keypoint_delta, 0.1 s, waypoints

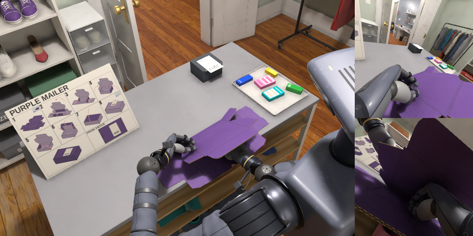R 76 970 741, -51 62 60, -39 -79 48, 0, tips 16 42 123, 21 56 126, 4 55 125, -12 57 122, -28 59 109. L -20 899 701, 82 53 23, 24 4 -97, 4, tips 15 -37 124, 21 -56 125, 4 -56 125, -13 -61 123, -27 -59 109. Base. Camera 988, -6 73 68, 100 8 0

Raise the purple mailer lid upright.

R499502502513523487493485511t497476504i500500500m500503501l500500500 L500502506502499487501501496t500500500i500500500m500500500r500513496l499502500 B500500501
